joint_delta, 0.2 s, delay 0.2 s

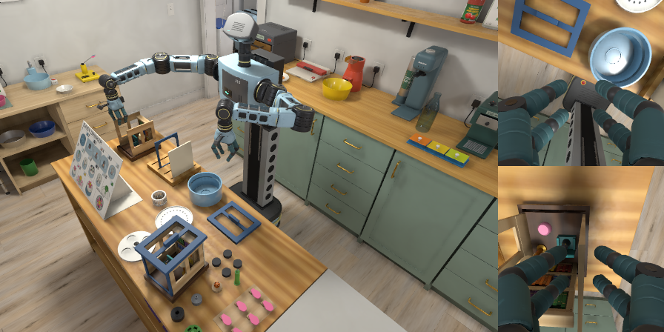R joints 94 47 -103 50 -79 86 -93, 573 -425 184, -5 3 -100, 8 -100 -4, 28, tips 19 -22 131, 19 22 131, -19 21 131, -19 -22 131. L joints 112 70 -101 117 -79 95 -18, 414 282 280, 0 0 -100, 43 -90 0, 28, tips 19 22 131, 19 -22 131, -19 -22 131, -19 22 131. Torso joints 721. Base. Camera 1092 1116 1100, -54 -55 -63, -73 68 4

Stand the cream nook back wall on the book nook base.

R537502507503497542503501t500501500i500501500m500500500r500500500 L500500500500500500500501t500500500i500500500m500500500r500501500 B500500500
